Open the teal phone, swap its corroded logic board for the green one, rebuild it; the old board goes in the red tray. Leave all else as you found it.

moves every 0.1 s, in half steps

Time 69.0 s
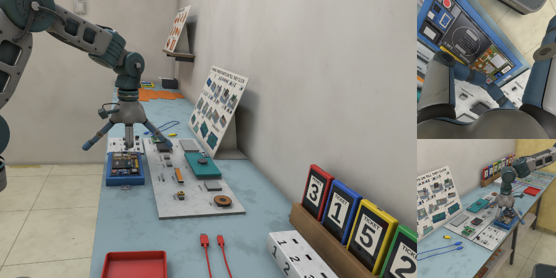C518 R448589462504600500472501596009t500486628i624500638m500514628r376500638e407496408

R478508524
hold
hold
hold
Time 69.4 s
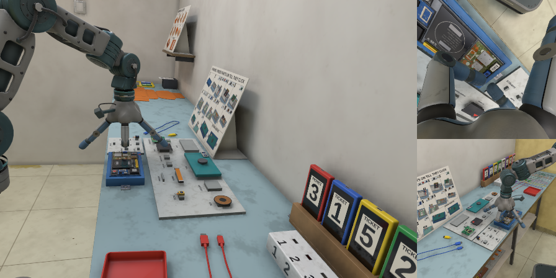C518 R443590467503600500472501596009t500486628i624500638m500514628r376500638e407496410

hold
R500500500
R500506500
R500516500
R500522500
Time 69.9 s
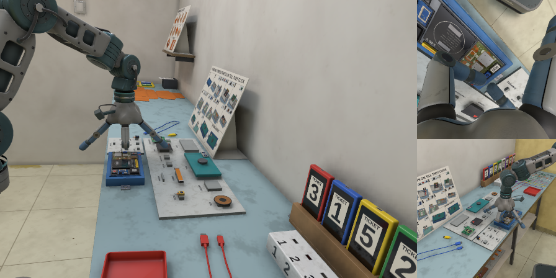C518 R444591467503600500472501596009t500486628i624500638m500514628r376500638e407497411

R500520500
R500516500502498499500
R499512498
R499508498
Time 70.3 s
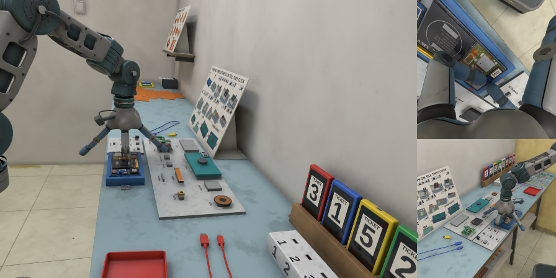C518 R444596467503600501471500596009t500486628i624500638m500514628r376500638e408497411

R500506500
hold
Rm500500499
Rt500505500m500494499
hold
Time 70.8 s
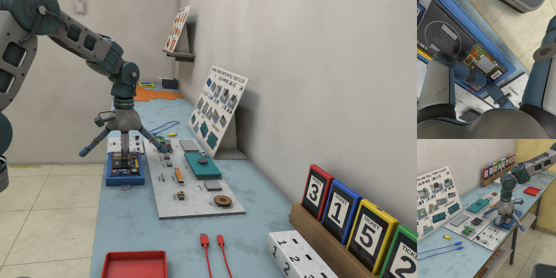C518 R444596466504600501471500596007t500487627i624500638m500513628r376500638e408498412

Rt500505500m500495500
Rm500499500
R500502500t500501498i499500500m500498497r501500501
Rt500502497i496500503m500495495r505500505
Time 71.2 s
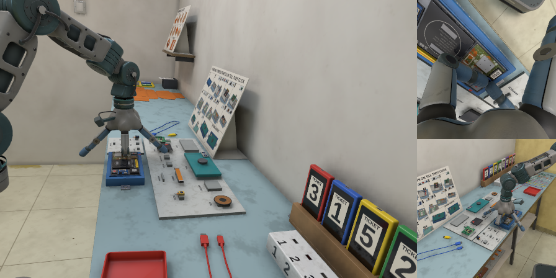C518 R444596467504600501471500596001t500491628i624500638m500511628r376500638e408498412

Rt500503496i493500506m500494494r507500506
Ri493500505
Ri493500505r507500505
Ri493500505r507500505
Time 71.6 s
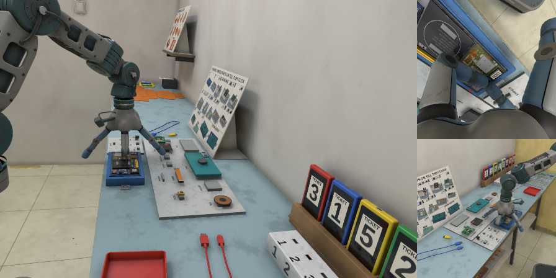C518 R444596467504600501471500596001t500490627i617500644m500510627r382500644e408498412

Ri493500505r507500505
R500500500i493500505r507500505
R500498500i493500505r507500505
Ri493500504r507500504
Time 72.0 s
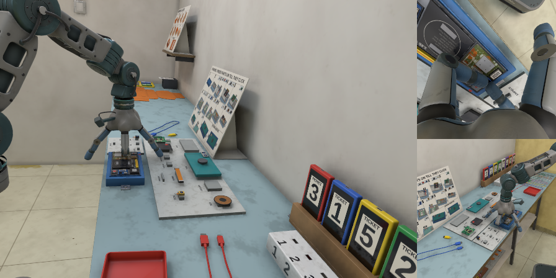C518 R443596467503600501471500596001t500490627i608500650m500510627r391500650e408498412

Ri493500504r506500504
Ri492500504
R500496500i493500504r504500502
Rr501500500
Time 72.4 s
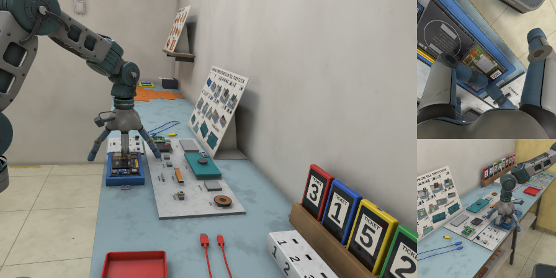C518 R444596467503600501471500596001t500490627i601500654m500510627r397500654e408498412

R500496500
R500498500r501500500
R500498500r503500501
R500496500
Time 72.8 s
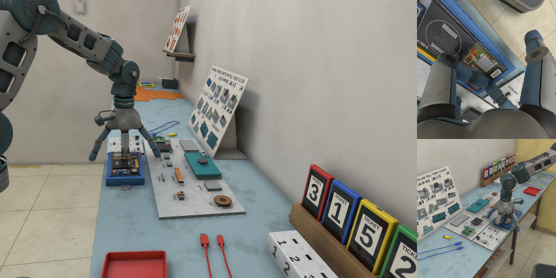C518 R444596467504600501471500596001t500490627i597500656m500510628r399500654e408497411

R500496500r504500502
R500492500
R500488500
R500484500
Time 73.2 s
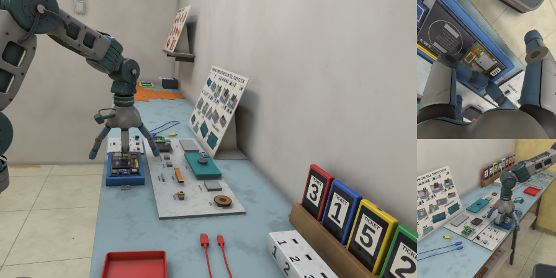C518 R444594467504600501471500596001t500490627i597500656m500510628r403500656e407497411

R500484500
R500488500
hold
hold
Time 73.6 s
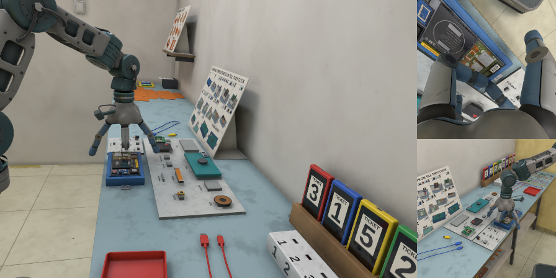C518 R444591467504600501471500596001t500490627i597500656m500510628r403500656e407496410

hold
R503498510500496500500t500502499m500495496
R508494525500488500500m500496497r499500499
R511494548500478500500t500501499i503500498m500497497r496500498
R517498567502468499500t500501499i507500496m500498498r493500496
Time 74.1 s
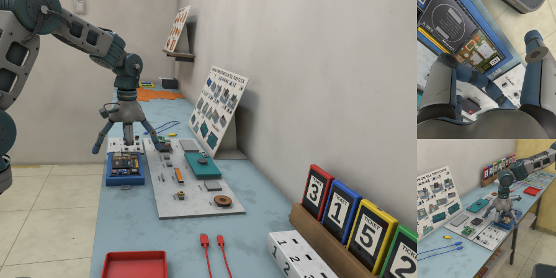C518 R445590472503600501463500593001t500490627i598500656m500510628r402500656e408498414

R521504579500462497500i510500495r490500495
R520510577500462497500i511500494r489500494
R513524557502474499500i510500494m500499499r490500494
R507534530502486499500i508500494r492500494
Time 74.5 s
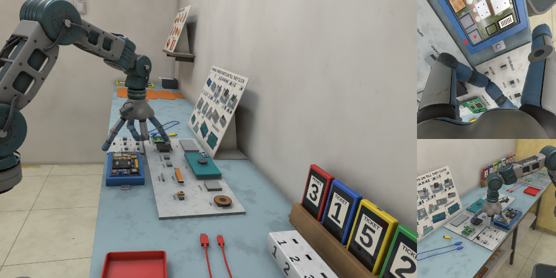C518 R449593487503600502441500581001t500490627i609500650m500510627r391500650e413503427

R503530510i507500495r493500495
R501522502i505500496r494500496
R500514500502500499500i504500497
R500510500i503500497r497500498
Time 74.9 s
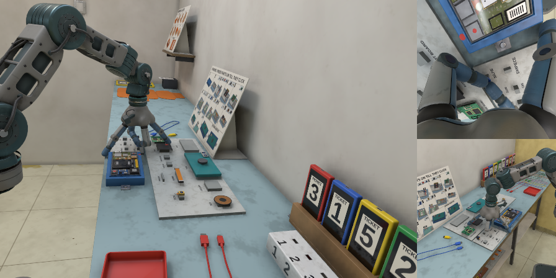C518 R449598489504600503439500579001t500490627i616500645m500510627r383500644e414504429

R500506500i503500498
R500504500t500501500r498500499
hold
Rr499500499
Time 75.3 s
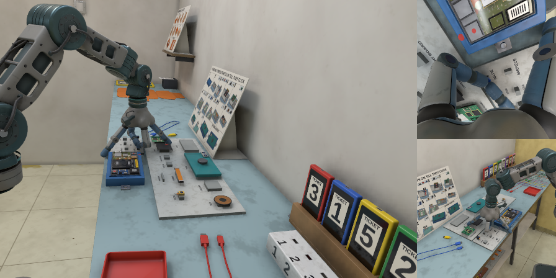C518 R449599489504600503439500579001t500490628i619500642m500510627r381500643e414505429

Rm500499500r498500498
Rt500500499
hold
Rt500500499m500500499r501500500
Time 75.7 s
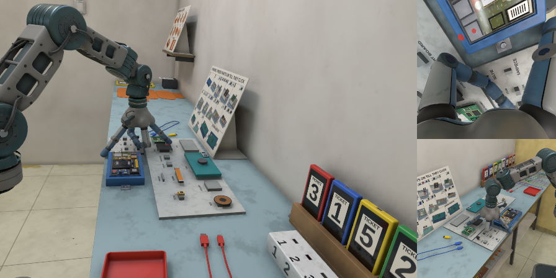C518 R449599489504600503439500579001t500490628i619500642m500510628r379500641e414505429

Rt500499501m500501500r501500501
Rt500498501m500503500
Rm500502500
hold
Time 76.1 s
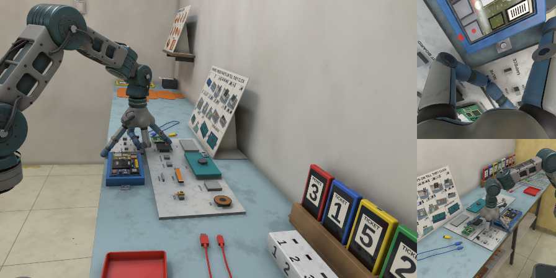C518 R449599489504600503439500579005t500488628i620500642m500512627r380500642e414505429

hold
R500498500
R500490497
R496468493500504500500e493494482
R492448481500508500500t500499499i502500498r498500498
